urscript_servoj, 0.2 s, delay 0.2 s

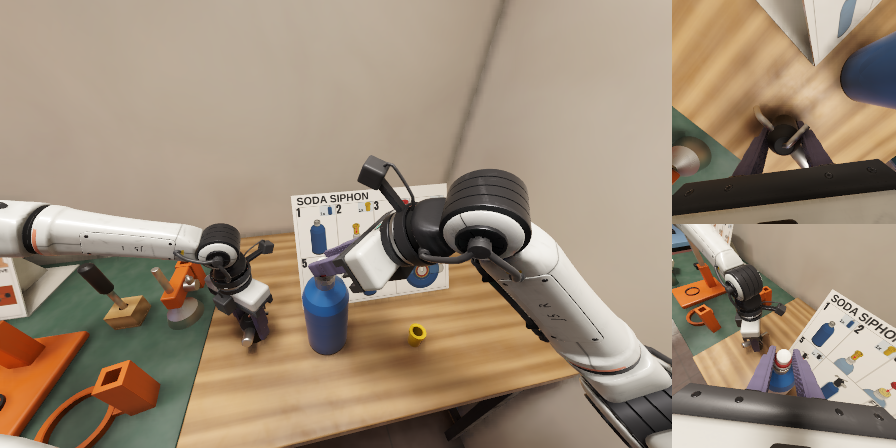R joints 60 10 -50 117 -122 87 17, 412 121 254, 27 67 -69, 93 -38 -1, 31. L joints 102 64 -124 120 -97 67 46, 369 290 27, 0 -1 -100, -19 -98 1, 49. Torso joints 317. Base. Camera 154 24 541, 77 23 -60, 28 -96 0
servoj([1.0461, 0.1788, -0.8710, 2.0451, -2.1311, 1.5237, 0.2891]) # right
rq_move(194) # right
servoj([1.7864, 1.1085, -2.1699, 2.1017, -1.6925, 1.1691, 0.8016]) # left
rq_move(157) # left
set_torso([0.317])
set_base([0.000, 0.000, 0.0000])

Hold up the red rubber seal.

servoj([1.1803, 0.1269, -0.8033, 1.9943, -2.0354, 1.6064, 0.3306]) # right
rq_move(214) # right
servoj([1.7838, 1.1078, -2.1707, 2.1002, -1.6944, 1.1667, 0.8016]) # left
rq_move(99) # left
set_base([0.000, 0.000, 0.0002])
